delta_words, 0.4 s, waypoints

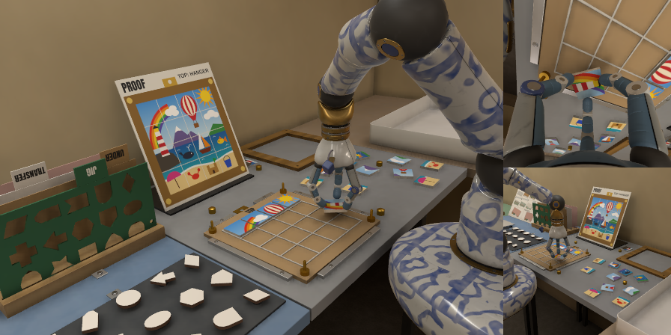R 164 449 895, 1 100 1, -66 0 75, 45, tips 0 -31 147, 25 15 147, -26 16 147. Base. Camera 1321, -2 37 93, 100 6 0

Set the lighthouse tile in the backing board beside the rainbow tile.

R left 108 down 1 near 51 cw 25 tipleft 1 close 14t500508497i491494496m509494497 B500500500
